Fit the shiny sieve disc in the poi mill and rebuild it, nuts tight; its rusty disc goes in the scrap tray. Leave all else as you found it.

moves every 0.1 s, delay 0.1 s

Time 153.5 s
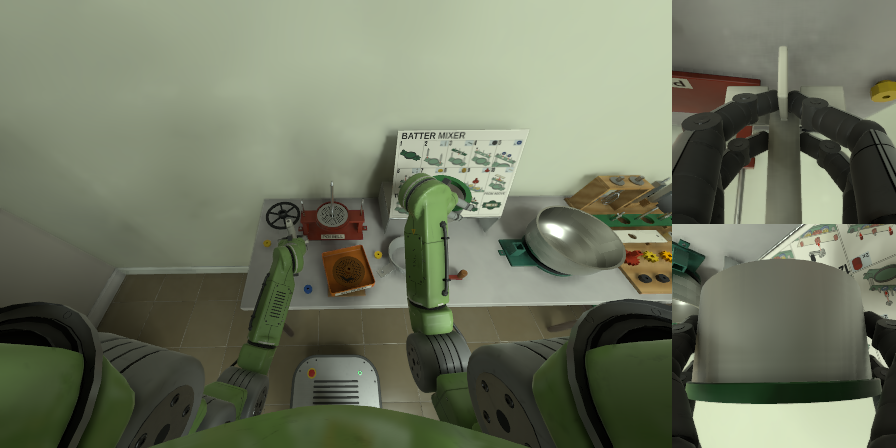C555 R573623362553564555428500569112t519434649i518562648m482568646r482429645e546625263 L458686364489574566401500483000t518507646i518492646m482484646r482518646e448647248 E500555

L509467495501503502500
L512458497500503502500
L514452501500503501500
L515451505500504501500
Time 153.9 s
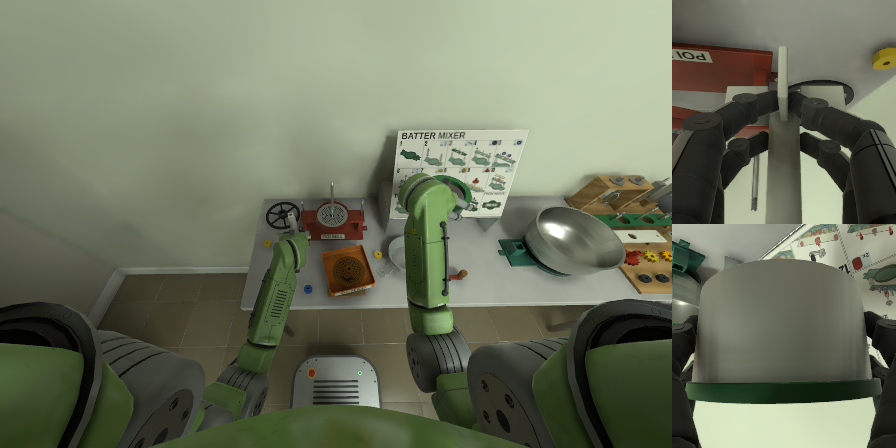C555 R573623362553564555428500569112t519434649i518562648m482568646r482429645e546625264 L463672363489574567401498487000t518507646i518492646m482484646r482518646e449646251 E500555

L516451508500504501500
L519452512500504500500
L520454514499504500500
L521455516499504500500
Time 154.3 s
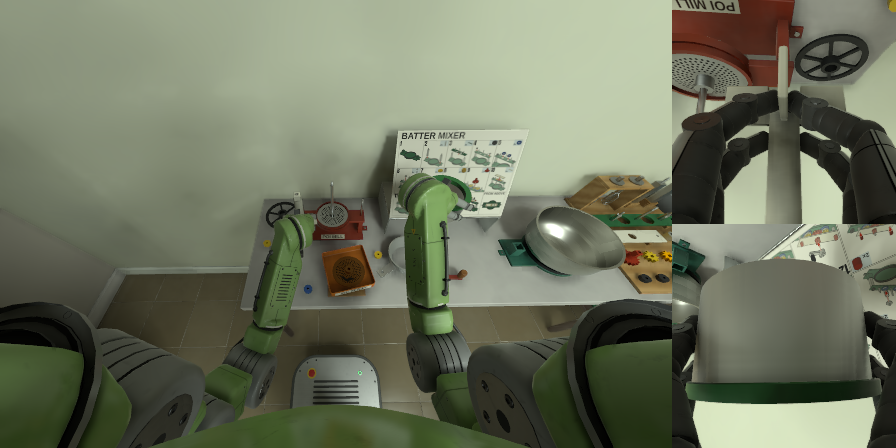C555 R573623362553564555428500569112t519434649i518562648m482568646r482429645e546625264 L471649368493574567400497494000t518507646i518492646m482484646r482518646e454642264 E500555

L522456518500504499500
L523457519500504499500
L525459520500505499500
L526462521500505499500
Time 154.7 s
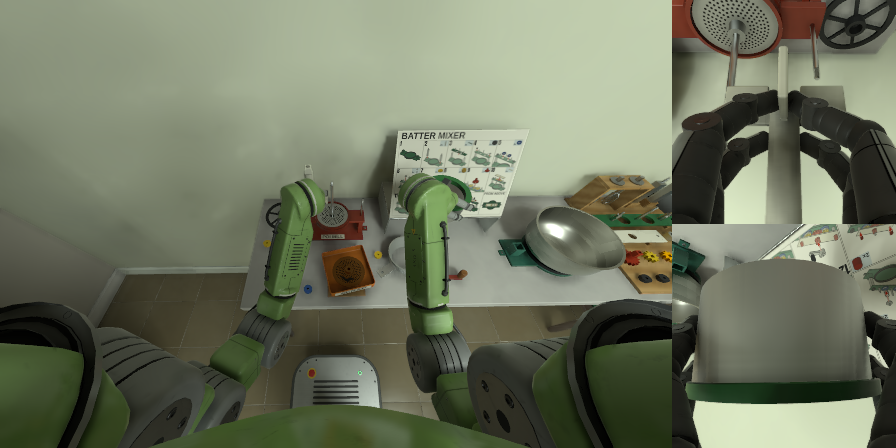C555 R573623362553564555428500569112t519434649i518562648m482568646r482429645e546625263 L482630377498575567400498500000t518507646i518492646m482484646r482518646e461633281 E500555

L525466521500504499500
L523474519500503499500
L519485515501503499500
L512500509
